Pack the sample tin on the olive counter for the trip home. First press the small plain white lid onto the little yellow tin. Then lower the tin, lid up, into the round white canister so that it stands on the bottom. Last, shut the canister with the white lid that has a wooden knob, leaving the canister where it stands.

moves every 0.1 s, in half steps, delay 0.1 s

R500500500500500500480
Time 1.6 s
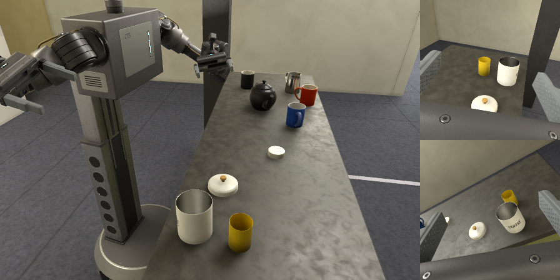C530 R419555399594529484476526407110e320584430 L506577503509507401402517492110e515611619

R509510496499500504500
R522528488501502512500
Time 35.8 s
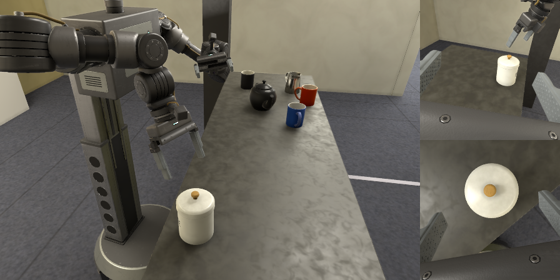C530 R485606400532591473435500424110e414528389 L506577502509507401402517492110e515611619

hold
hold
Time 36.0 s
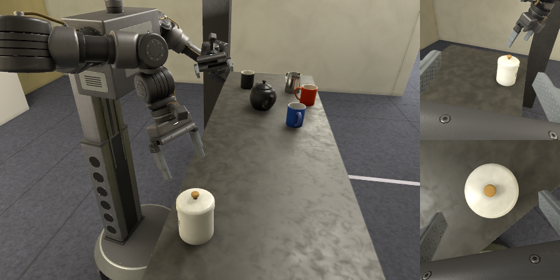C530 R485606401532591473435500424110e414528389 L506577503509507401402517492110e515611619

hold
hold
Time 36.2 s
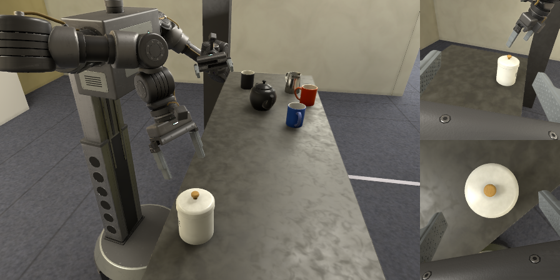C530 R485606401532591473435500424110e414528389 L506577503509507401402517492110e515611619

hold
hold
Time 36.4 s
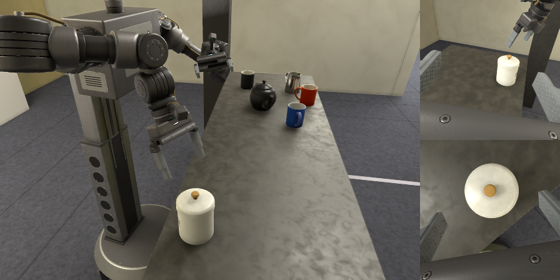C530 R485606401532591473435500424110e414528389 L506577502509507401402517492110e515611619

done
